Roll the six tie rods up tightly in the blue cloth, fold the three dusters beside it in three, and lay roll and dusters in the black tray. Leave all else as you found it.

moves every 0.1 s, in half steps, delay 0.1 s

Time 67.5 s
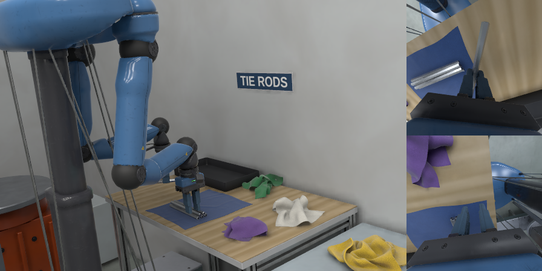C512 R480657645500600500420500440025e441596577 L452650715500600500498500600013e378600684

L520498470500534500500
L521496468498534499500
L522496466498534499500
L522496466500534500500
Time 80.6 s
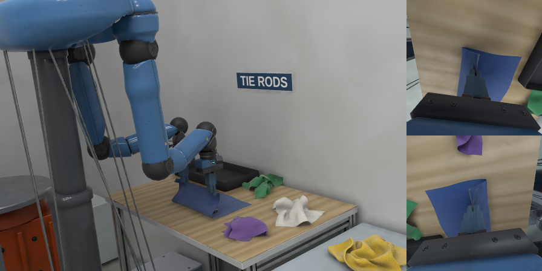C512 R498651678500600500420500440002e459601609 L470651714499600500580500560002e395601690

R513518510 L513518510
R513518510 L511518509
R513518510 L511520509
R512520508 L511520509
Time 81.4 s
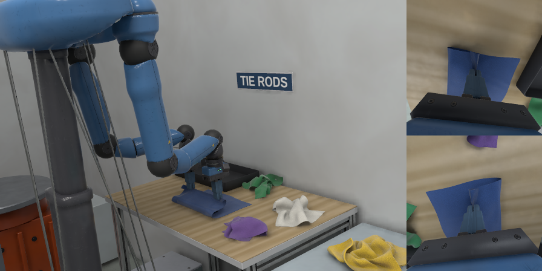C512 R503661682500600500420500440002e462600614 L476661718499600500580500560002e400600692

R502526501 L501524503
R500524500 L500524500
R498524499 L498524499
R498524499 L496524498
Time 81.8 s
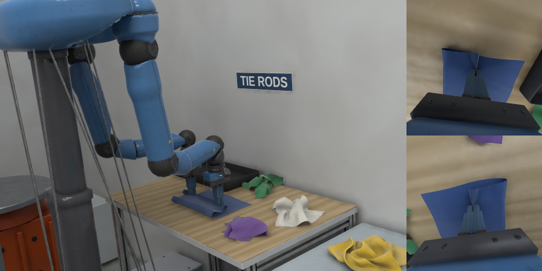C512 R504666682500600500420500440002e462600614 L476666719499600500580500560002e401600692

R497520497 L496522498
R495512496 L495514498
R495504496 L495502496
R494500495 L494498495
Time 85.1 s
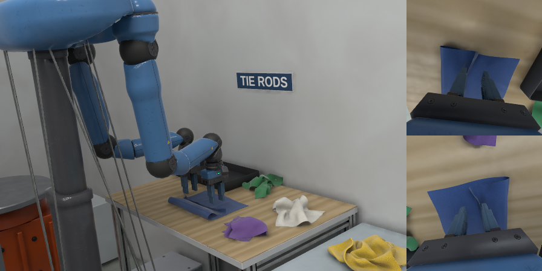C512 R501662681500600500420500440041e461600612 L475662717500600500580500561042e399600691

R479492497500500500513 L492492479500500500513
R477498497 L492498474
R475500498500500500513 L492500473500500500512
R473500497 L492500473
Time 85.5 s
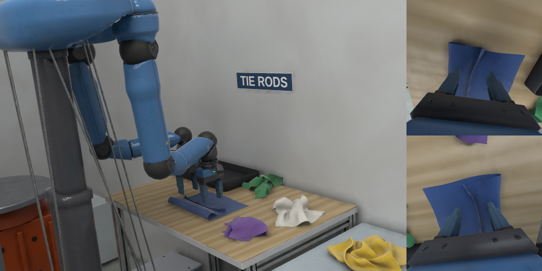C512 R497661681501600500420500440067e459601610 L473661712500600501580500560068e396601690

R475502498500500500512 L491502472500500500512
R477504498 L492504474
R479506497 L494506480
R486512498 L495512487
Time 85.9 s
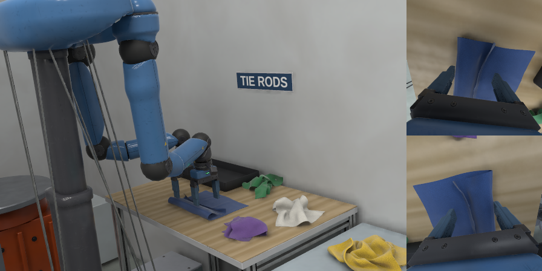C512 R491662680501600500420500440086e457601608 L471662706500600501580500561086e393601689

R494518499 L497518492
R498520499 L499520497
R500518500 L500518500
R500510500 L500510500
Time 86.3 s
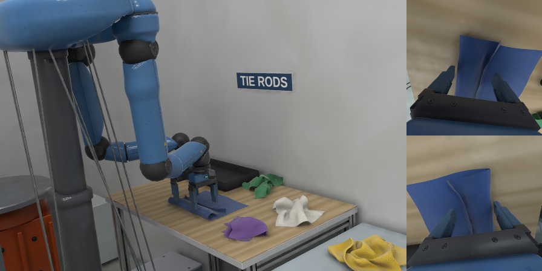C512 R490665680501600500420500440086e457601607 L471665705500600501580500561086e393601689

hold
hold
R498506499 L496506498
R496512498 L497512497
R497514497 L497514497
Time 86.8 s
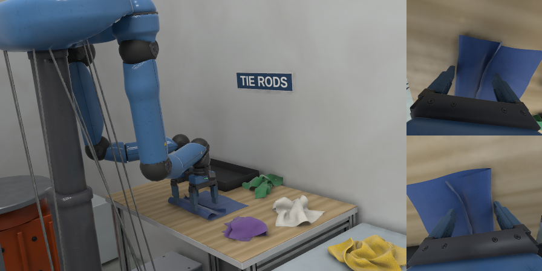C512 R490667680501600500420500440086e457601607 L471667705500600501580500561086e392601689

R499514497 L498514499
R500514500 L500514500
R500512500 L500512500
R500506500
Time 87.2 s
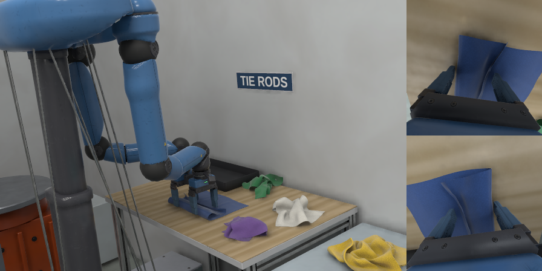C512 R489670680501600500420500440086e457601607 L470670704500600501580500561086e393601689

L500502500
hold
R500500500500500500492 L500500500500500500492
hold
hold
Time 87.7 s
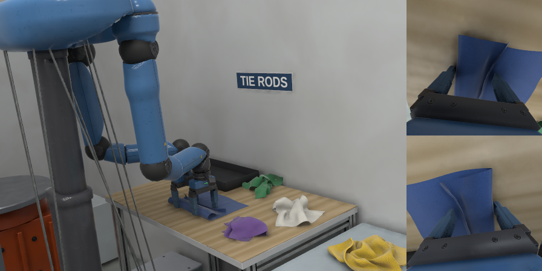C512 R489671680501600500420500440086e457601607 L470671704500600501580500561086e393601689

hold
hold
hold
R498500499500500500492 L498498499500500500492
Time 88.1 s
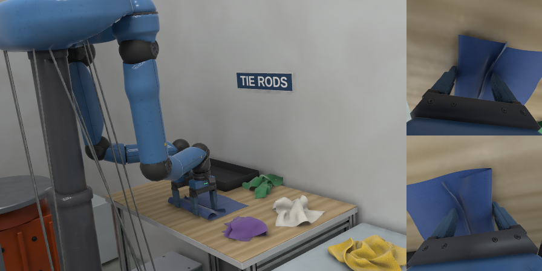C512 R489671680500600500420500440078e457601607 L470671704500600501580500561078e393601689

R495500498 L496498498
R494500495500500500493 L495500496500500500493
R494500495 L494500495
R494500495500500500494 L494500495500500500494
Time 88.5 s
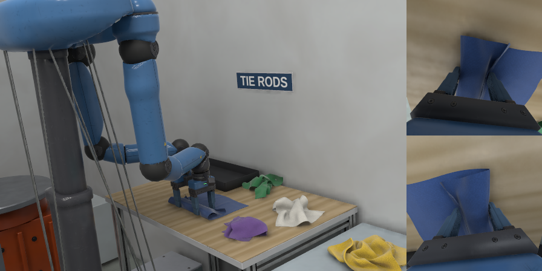C512 R489671679500600500420500440063e457601607 L470671704500600501580500561063e392601689

R495498496 L495500496
R495498496500500500495 L495500496500500500495
R495500496 L495500496
R495500496500500500494 L495500496500500500495
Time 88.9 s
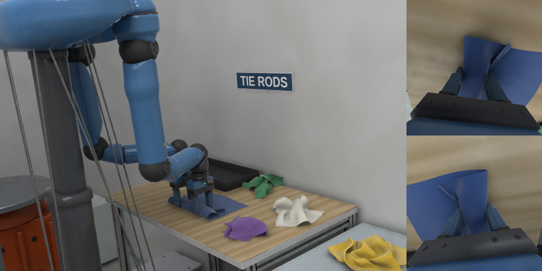C512 R488671678500600500420500440053e456601605 L469671703500600501580500561052e391601688

R495500496 L494498495
R495500496500500500496 L494500495500500500496
R495500498 L495500498
R496500498500500500496 L496500498500502500495
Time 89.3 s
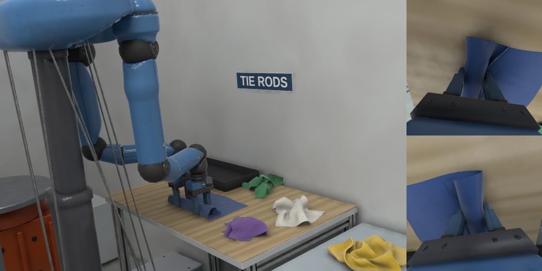C512 R487671677501600500420500440043e456601604 L467671702500600501579500561044e389601688

R496500498
R499500497500500500497 L499500497
hold
L498500499
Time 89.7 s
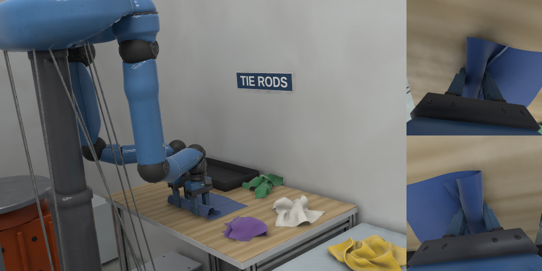C512 R486671677501600500420501440040e455601604 L467671702500600501580500560040e389601688

R498500499500502500495 L498500499500500500495
hold
hold
R502500501500500500500
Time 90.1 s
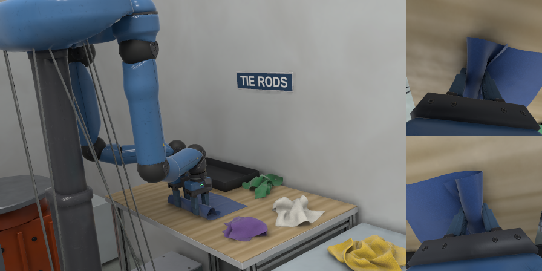C512 R486671677501600500420500440037e455601603 L467671702500600501580500560037e389601688

hold
hold
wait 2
R500500500500500500494 L498500499499500502494
R498500499500500500490 L496500498499500502490
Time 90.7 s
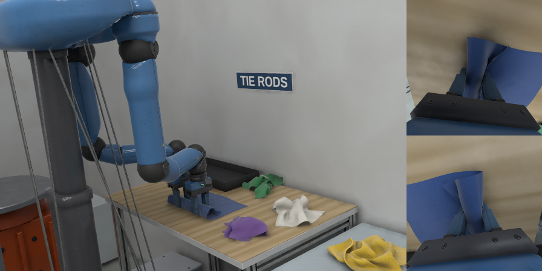C512 R486671677500600500420500440037e455601604 L467671702500600501580499560037e389601688

R496500498 L496500498
L497500497
hold
R502500501501502498490 L500500500
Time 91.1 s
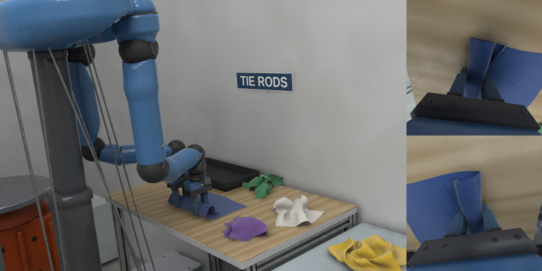C512 R485671676500600500420500440035e455601603 L466671701499600501580500560035e388601688

hold
R500498500 L500498500498500499490
R498498499500500500500 L498498499
hold
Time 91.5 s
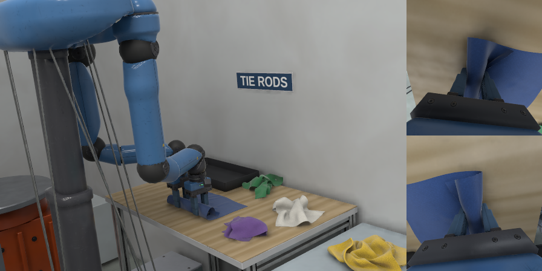C512 R485671676501600500420500440035e455601603 L466671701500600500580500560034e388601688

hold
hold
hold
hold
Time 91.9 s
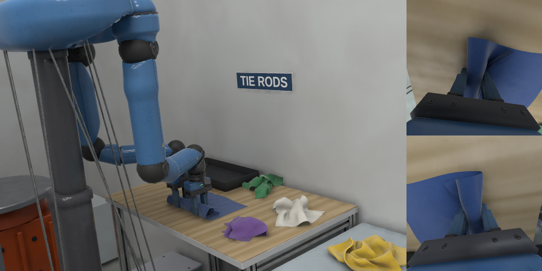C512 R485671676500600500420500440034e455601603 L466671701500600500580500561034e388601688

hold
hold
hold
hold
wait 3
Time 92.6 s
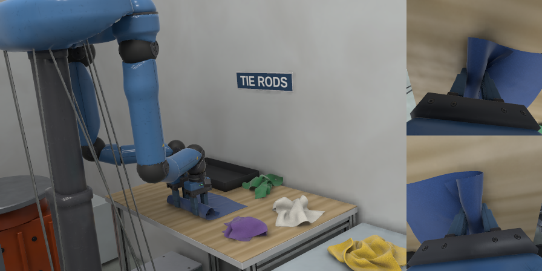C512 R485671676500600500420500440034e455601603 L466671701500600500580500561034e388601688

hold
hold
hold
hold
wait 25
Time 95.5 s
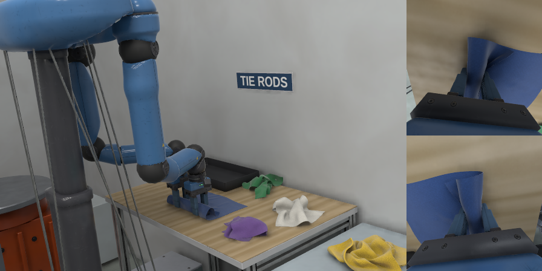C512 R485671676500600500420500440034e455601603 L466671701500600500580500561034e388601688

hold
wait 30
R500498500498502505500 L499498497497500503500
R498496499494502508500 L499496497494500508500
R500496500491502511500 L498496499491500511500
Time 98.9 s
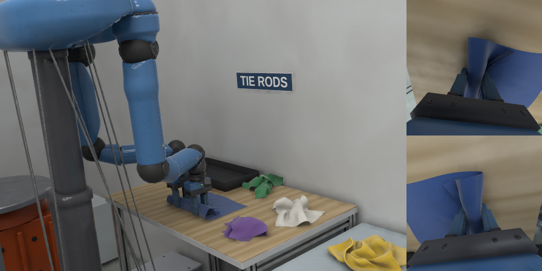C512 R485671676499600499420499440034e455601603 L466671701498600499579502561034e389601688

R500494500490502513500 L500494500490500513500
R500494500489502515500 L498494499489500515500
R498492499486502516500 L499492497486500516500
R498492499486502518500 L499492497486500518500
